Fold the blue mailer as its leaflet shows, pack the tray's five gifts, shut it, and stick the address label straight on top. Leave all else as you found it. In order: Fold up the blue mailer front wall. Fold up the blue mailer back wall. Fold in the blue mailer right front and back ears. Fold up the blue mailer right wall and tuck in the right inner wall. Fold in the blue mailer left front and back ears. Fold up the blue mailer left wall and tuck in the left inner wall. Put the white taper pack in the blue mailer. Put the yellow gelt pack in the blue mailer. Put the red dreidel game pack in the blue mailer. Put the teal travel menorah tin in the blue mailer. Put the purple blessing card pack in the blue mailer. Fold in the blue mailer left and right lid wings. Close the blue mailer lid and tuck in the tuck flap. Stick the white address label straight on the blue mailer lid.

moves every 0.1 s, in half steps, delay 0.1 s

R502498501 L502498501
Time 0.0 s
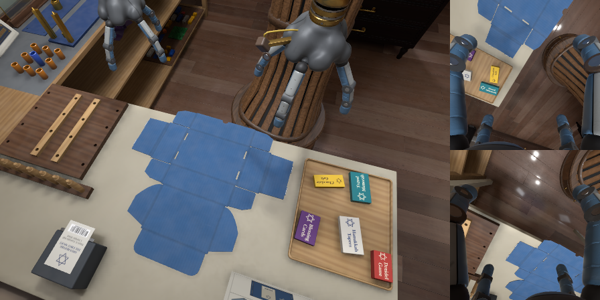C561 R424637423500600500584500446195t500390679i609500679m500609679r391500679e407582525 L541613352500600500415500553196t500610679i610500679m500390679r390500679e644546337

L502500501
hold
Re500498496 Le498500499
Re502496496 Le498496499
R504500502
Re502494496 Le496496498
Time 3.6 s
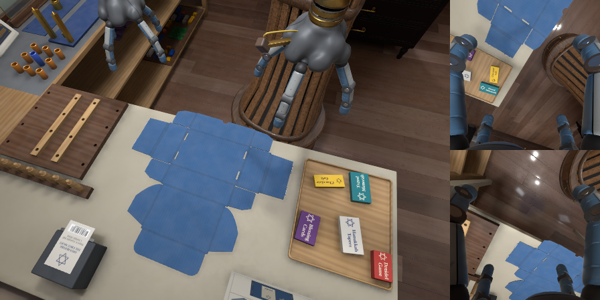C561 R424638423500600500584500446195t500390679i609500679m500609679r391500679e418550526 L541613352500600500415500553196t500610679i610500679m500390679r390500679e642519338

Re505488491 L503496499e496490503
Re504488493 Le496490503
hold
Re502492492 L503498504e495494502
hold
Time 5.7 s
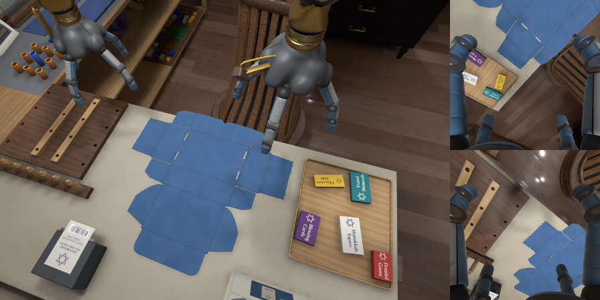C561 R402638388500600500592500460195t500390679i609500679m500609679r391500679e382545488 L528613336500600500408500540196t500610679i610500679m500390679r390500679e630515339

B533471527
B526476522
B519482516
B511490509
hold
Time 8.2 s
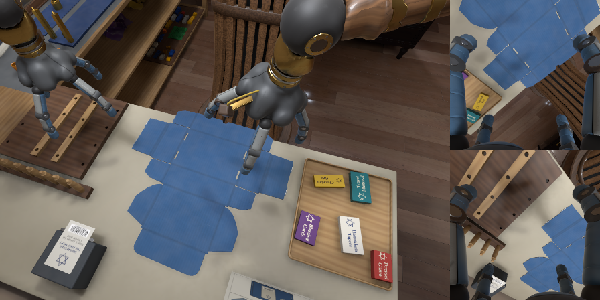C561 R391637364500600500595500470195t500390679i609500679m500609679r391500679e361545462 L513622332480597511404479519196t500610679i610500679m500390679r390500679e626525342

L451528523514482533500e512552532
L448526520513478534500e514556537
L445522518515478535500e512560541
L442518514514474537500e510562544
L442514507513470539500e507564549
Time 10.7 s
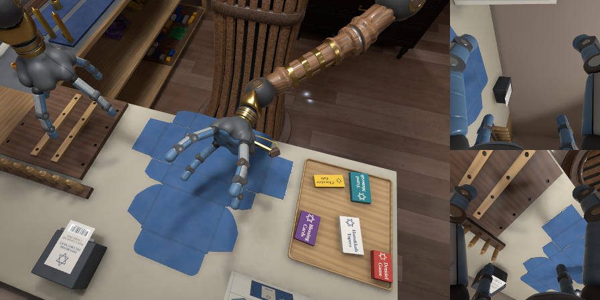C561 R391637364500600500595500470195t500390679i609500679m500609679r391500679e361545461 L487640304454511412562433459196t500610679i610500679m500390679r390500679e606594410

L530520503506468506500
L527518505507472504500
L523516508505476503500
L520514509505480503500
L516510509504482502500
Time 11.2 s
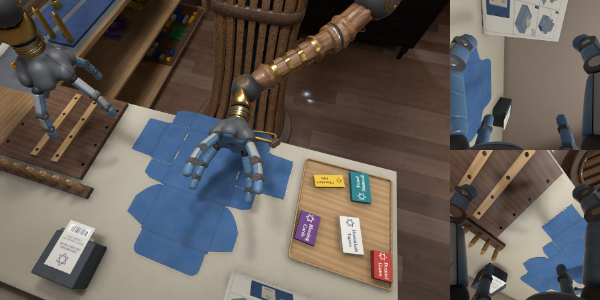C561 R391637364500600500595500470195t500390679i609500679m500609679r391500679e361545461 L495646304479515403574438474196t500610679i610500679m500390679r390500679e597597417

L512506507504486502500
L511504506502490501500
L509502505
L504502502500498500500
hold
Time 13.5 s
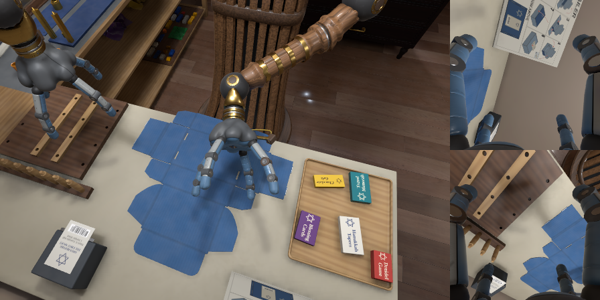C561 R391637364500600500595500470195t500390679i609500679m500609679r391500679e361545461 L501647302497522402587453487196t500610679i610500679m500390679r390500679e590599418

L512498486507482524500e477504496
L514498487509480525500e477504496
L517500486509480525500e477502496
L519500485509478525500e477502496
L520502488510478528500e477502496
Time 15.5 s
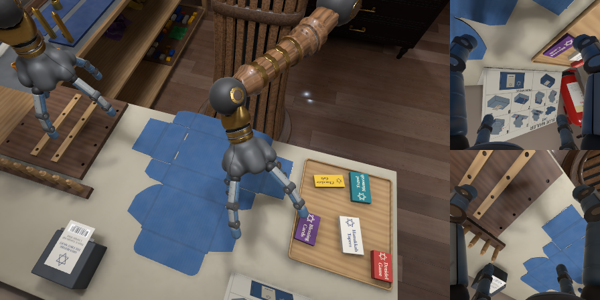C561 R391637364500600500595500470195t500390679i609500679m500609679r391500679e361545461 L521656296531573439560535572196t500610679i610500679m500390679r390500679e572600414

L507514524514470524500e491498488
L506514526514472524500e491498491
L504514527514472524500e492498493
L505512528514472521500e491498491
L503510529515472519500e491498491
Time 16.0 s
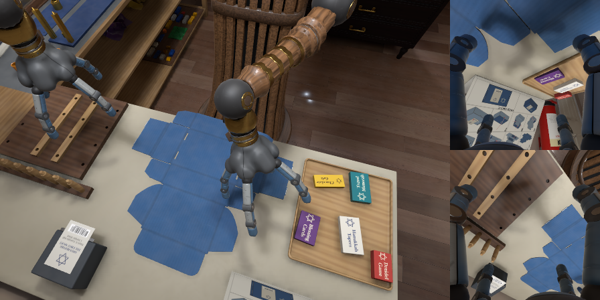C561 R391637364500600500595500470195t500390679i609500679m500609679r391500679e361545461 L522661304527586458529534589196t500610679i610500679m500390679r390500679e569600414

L501508528515474519500e490498492
L499508527515474519500e492498493
L501506528515474518500e493498492
L499504527515476518500e494498494
L497502526514478517500e494498494
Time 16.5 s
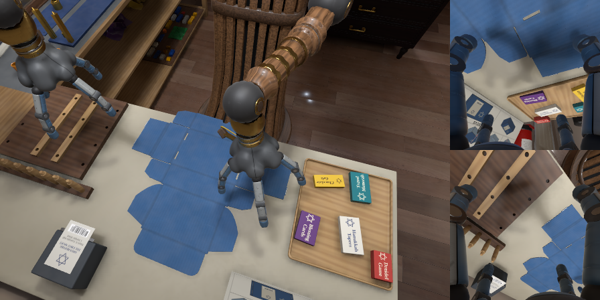C561 R391638364500600500595500470195t500390679i609500679m500609679r391500679e361545461 L521664312520595477499524597196t500610679i610500679m500390679r390500679e567600414

L497500526513480514500e494498494
L498500524513480514500e494498494
L498500524514480512500e494498494
L498500524512482511500e494500494
L497498521512484511500e496500495
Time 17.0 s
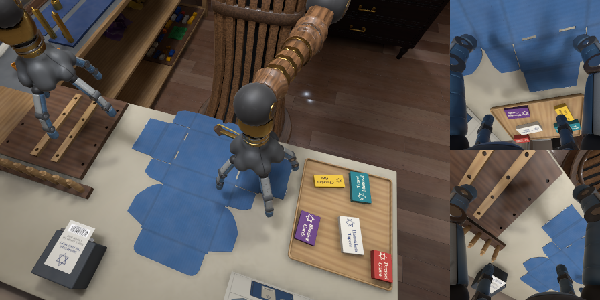C561 R391638364500600500595500470195t500390679i609500679m500609679r391500679e361545461 L519664319510599492477511597196t500610679i610500679m500390679r390500679e566600415

L498498520512484511500e494498494
L498496520511486508500e494498494
L498496520510488508500e496500495
L499496518510488508500e496500495
L499496515510488508500e496498495
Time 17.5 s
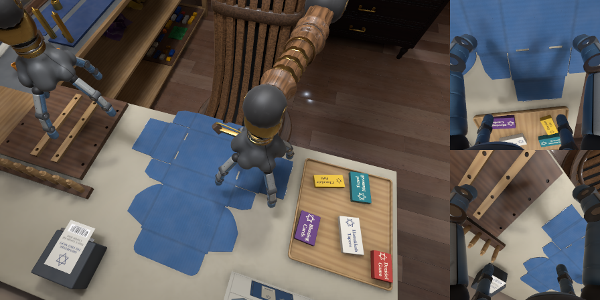C561 R391638364500600500595500470195t500390679i609500679m500609679r391500679e361545461 L518664325502600502463498593196t500610679i610500679m500390679r390500679e565600416

L500496513508490507500e496498495
L500496512506492506500e496498495
L500498512506494506500e496500495
L500498509505494503500
L501498507504496502500
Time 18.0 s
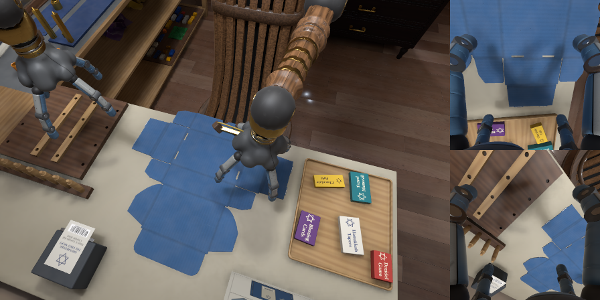C561 R391638364500600500595500470195t500390679i609500679m500609679r391500679e361545461 L517663328496599509456490589196t500610679i610500679m500390679r390500679e564600416

L502496505504498502500
L503498504502498501500
hold
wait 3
R505498498
R509496496500498500500
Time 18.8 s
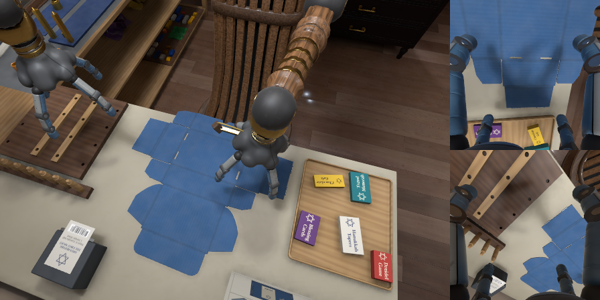C561 R391637364500600500595500470195t500390679i609500679m500609679r391500679e361545461 L516663329495599511454488588196t500610679i610500679m500390679r390500679e564600416

R514494492498496499500e507510492
R518492487496496500500e511516492
R522490485496496500500e511516488
R525488479497494501500e514518483
R529488477496492500500e517522482
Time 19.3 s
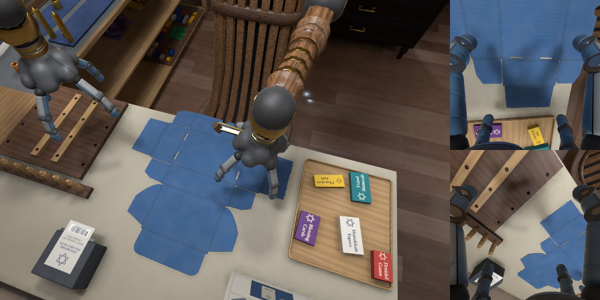C561 R395636360501600498596499473195t500390679i609500679m500609679r391500679e363548460 L516663329495599511454488588196t500610679i610500679m500390679r390500679e564600416

R535488474496492500500e519524481
R536484472494492499500e520526479
R540482472494490499500e525530479
R544480469494490499500e528534479
R547480469494490499500e531534476
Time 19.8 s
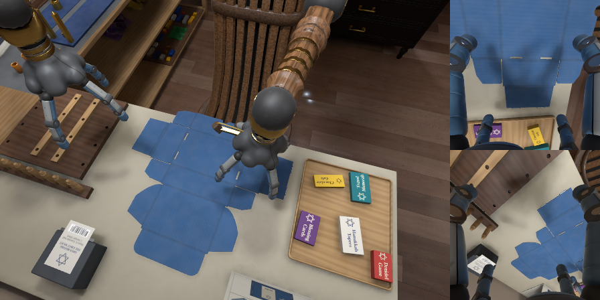C561 R404633352502600494598497481195t500390679i609500679m500609679r391500679e368555455 L516663329495599511454488588196t500610679i610500679m500390679r390500679e564600416

R547480469491488500500e535536478
R549478470491488500500e538538477
R550476470494490499500e540540476
R549476472494490499500e545540477
R548476474491490500500e547540480
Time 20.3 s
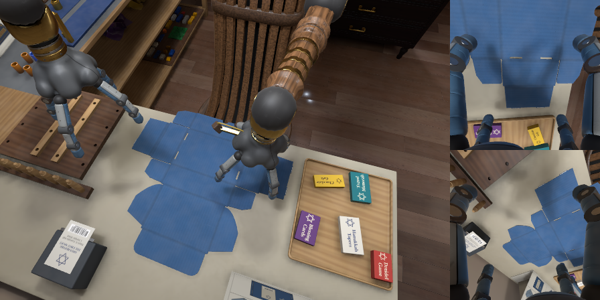C561 R416627343505599488600494492195t500390679i609500679m500609679r391500679e378565450 L516663329495599511454488588196t500610679i610500679m500390679r390500679e564600416

R549476477491492500500e551540482
R549476481494492499500e555542482
R547478485494492499500e558542482
R544480485494492499500e560540485
R543480487496492500500e563538484
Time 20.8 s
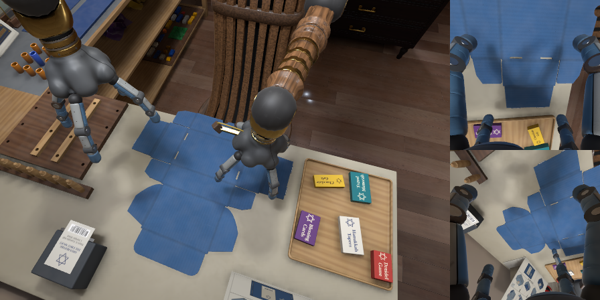C561 R429621337507598482600493501195t500390679i609500679m500609679r391500679e392577445 L516663329495599511454488588196t500610679i610500679m500390679r390500679e564600416

R542484491496492500500e568538485
R539488492496492500500e570538488
R537490491496492498500e573534487
R533494490496492498500e569528485
R526500489496494500500e561524488
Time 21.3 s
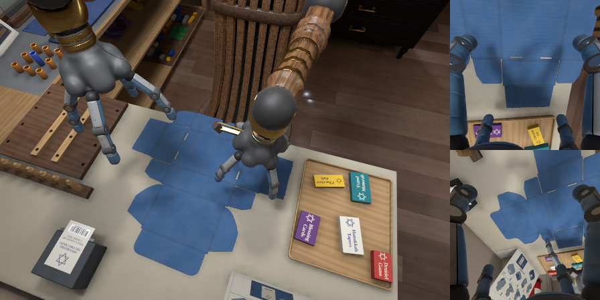C561 R440616333511597480599491510195t500390679i609500679m500609679r391500679e412587442 L517663329495599511454488588196t500610679i610500679m500390679r390500679e564600416

R521506486497494501500e555518487
R518510487497492501500e551514487
R516512488497492501500e546512491
R514514492497492501500e542510493
R513518493499492502500e540508494
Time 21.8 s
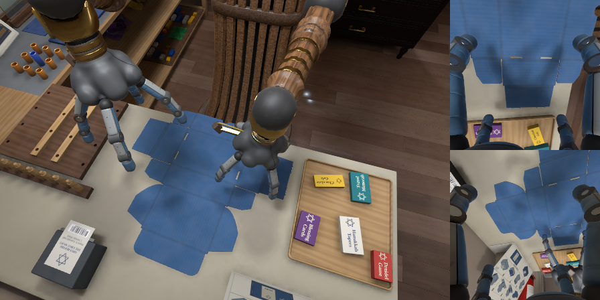C561 R445619329513597479598490517195t500390679i609500679m500609679r391500679e427592439 L517663329495599511454488588196t500610679i610500679m500390679r390500679e564600416

R513524498500492500500e540510497
R512528502500492500500e538510500
R510530508502492501500e535508503
R508532511504492502500e532506504
R507536515504492502500e532508508
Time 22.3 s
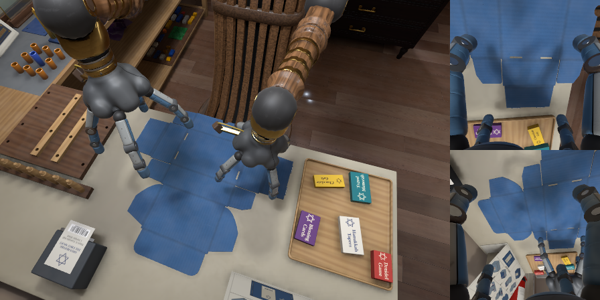C561 R448626328515597481596490525195t500390679i609500679m500609679r391500679e438595439 L517663329495599511454488588196t500610679i610500679m500390679r390500679e564600416

R507538517504492502500e531508510
R506540522505492503500e528508511
R504540525505492503500e524506511
R504540527505492503500e523506512
R501540528505494503500e521504511
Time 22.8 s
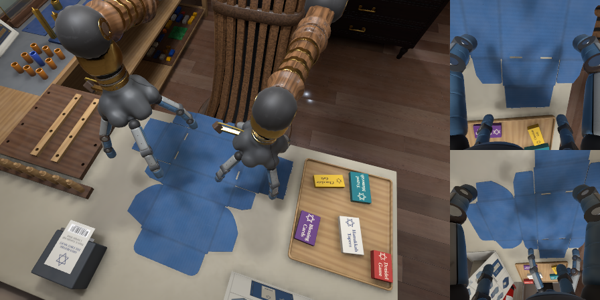C561 R450637333516598487594489533195t500390679i609500679m500609679r391500679e446597443 L517663329495599511454488588196t500610679i610500679m500390679r390500679e564600416

R502540530506494501500e518504512
R499538531505492503500e515504510
R499536531507492504500e514504512
R497536530507494504500e513504509
R497534530506494501500e510502510
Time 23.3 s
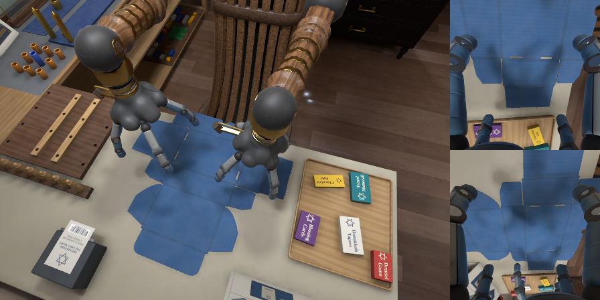C561 R450648342514599494591489539195t500390679i609500679m500609679r391500679e452599447 L517663329495599511454488588196t500610679i610500679m500390679r390500679e564600416

R494530531506494501500e508502511
R495528529505494503500e506502510
R496526528505494503500e507502508
R495522527505496503500
R494520524505496503500
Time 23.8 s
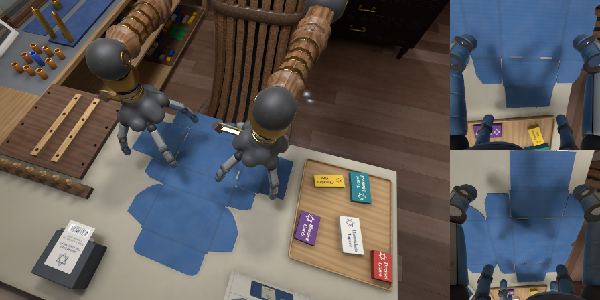C561 R448657349513599501589488544195t500390679i609500679m500609679r391500679e454600452 L517663329495599511454488588196t500610679i610500679m500390679r390500679e564600416

R496518520504496502500
R498514517504496502500
R497510514
R496508511502500501500
R497506510
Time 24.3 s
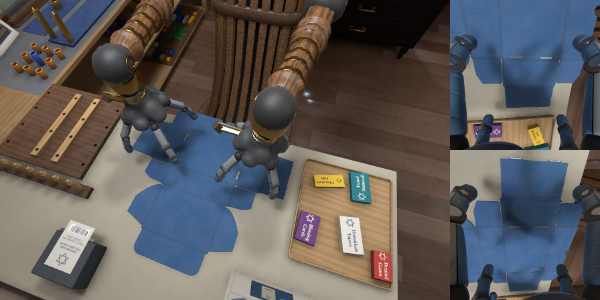C561 R447662354511599505588488546195t500390679i609500679m500609679r391500679e455600454 L517663329495599511454488588196t500610679i610500679m500390679r390500679e564600416

hold
R501498503500498500500
R501498503
hold
hold
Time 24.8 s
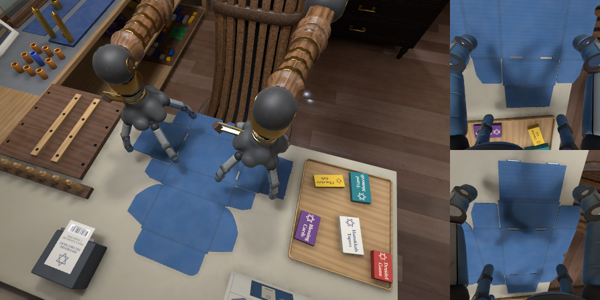C561 R447663356511599506587488547195t500390679i609500679m500609679r391500679e455600455 L517663329495599511454488588196t500610679i610500679m500390679r390500679e564600416

hold
hold
R501498503
hold
R501498503
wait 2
R501528503 L503528504
R503558504 L503558506501500503500
R504568505500502500500 L503570506
R504562505 L503564504
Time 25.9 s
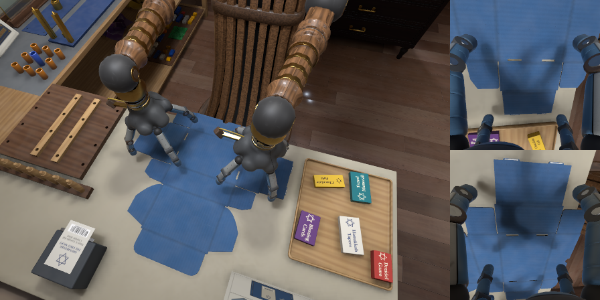C561 R447671356511599506588487547195t500390679i609500679m500609679r391500679e455600455 L517671330494599512454487588196t500610679i610500679m500390679r390500679e565600416

R503538504 L503538504
hold
hold
hold
L500498500
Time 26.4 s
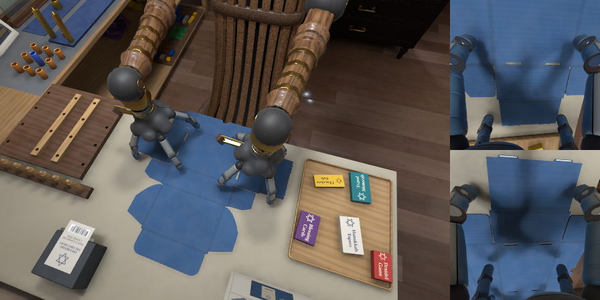C561 R447678357511599506588488546195t500390679i609500679m500609679r391500679e455600455 L517678330494599511454487588196t500610679i610500679m500390679r390500679e565600417

hold
L498498499
R500498500 L498500499
hold
hold
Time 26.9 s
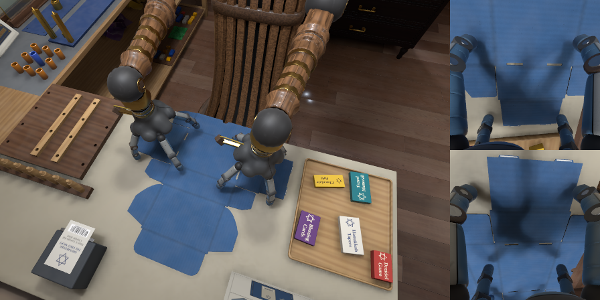C561 R447678356511599506588488546195t500390679i609500679m500609679r391500679e455600455 L517679329494599511454487588196t500610679i610500679m500390679r390500679e565600416

L501498503
hold
R499502502 L501500503
R499506502 L501504503
R501508503 L501508503
R501510503 L501510503
R503510504 L501508503
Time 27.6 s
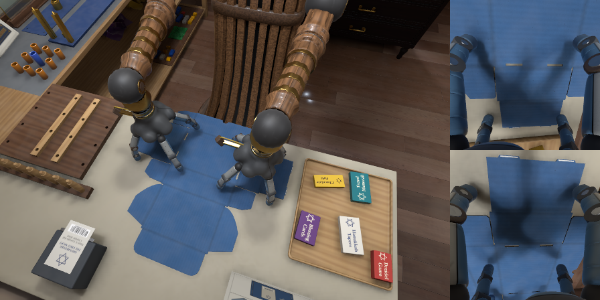C561 R447680356511599506588488546195t500390679i609500679m500609679r391500679e455600455 L517680330494599511454487588196t500610679i610500679m500390679r390500679e565600416

R501508503 L501508503
R501498503 L501498503
hold
hold
hold
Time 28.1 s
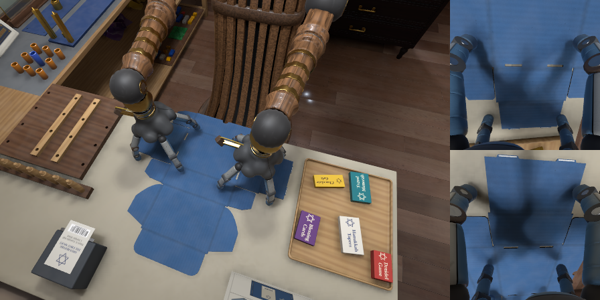C561 R447681357511599506588488546195t500390679i609500679m500609679r391500679e455600456 L517681330494599511454487588196t500610679i610500679m500390679r390500679e565600417

hold
hold
R502504517500498500500 L503504520500498500500
R505510532 L508508539498498499500
R511508542 L515508552
R516506550t500503501 L518506558m499503501
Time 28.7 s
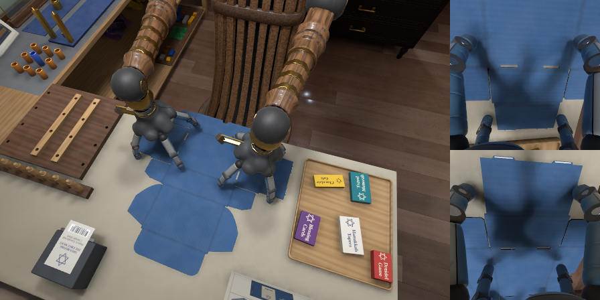C561 R447681359510599505587489547195t500388678i609500679m500609679r391500679e456601459 L518681333494599510454488588196t500610679i610500679m501388678r390500679e566600420

R518504551t500504502 L518504560
R517504548t500505502 L518502558m498505502
R517504548t500505502 L519502556m498505502
R518504551t500506502 L518502558m498505502
R518504551t500506502 L518504558m498506502
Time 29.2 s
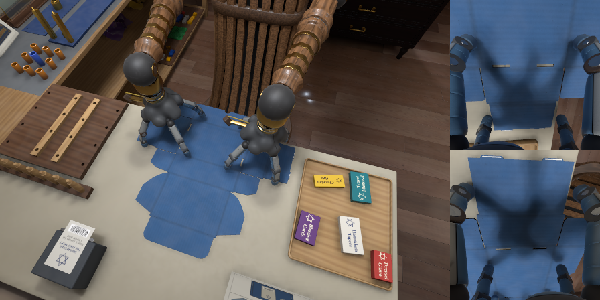C561 R452681372509599504588490547195t500388678i609500679m500609679r391500679e459602471 L523682348494599509454489588196t500610679i610500679m501388678r390500679e572602435

R516498545t500506502 L518498555
R510476524t500506502 L510466540502506501500m498506503
R503454495 L501438523498514499500m499505502
R504458468501500503500t500499500 L497448526494522499500m501499500
R513478450499500506500t500497499 L497472539490530497500m501497499
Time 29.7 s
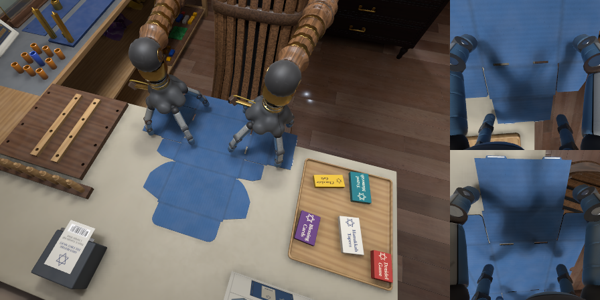C561 R455676379510599505588489547195t500394680i609500679m500609679r391500679e461601478 L526675360495600508458491590196t500610679i610500679m499393680r390500679e578601446

R520490443495500509500t500496499 L498484549488534498500
R523496442494500511500 L497486551488534498500
R526498444495500509500 L497488551486534497500
R531498447494500506500 L496490553486534497500
R538500450 L493494555488532498500
